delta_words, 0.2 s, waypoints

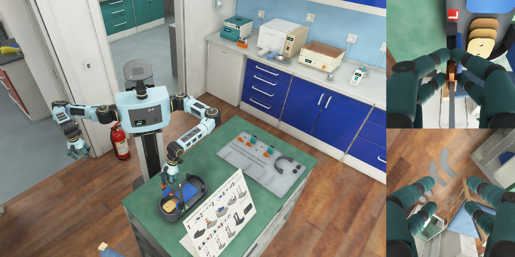R -645 1081 967, 0 100 0, 100 0 1, 37, tips 19 -27 132, 19 27 131, -19 27 131, -19 -27 131. L -149 1160 839, -23 94 -24, 73 0 -68, 0, tips 19 7 130, 19 -7 130, -19 -12 131, -19 15 131. Base. Camera 1314, 0 67 74, 100 1 0

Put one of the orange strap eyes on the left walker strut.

R right 0 open 1i500500500m500500500r500500500 L down 1 away 1 open 18t500513501i500488501m500492500r500505500 B500500500
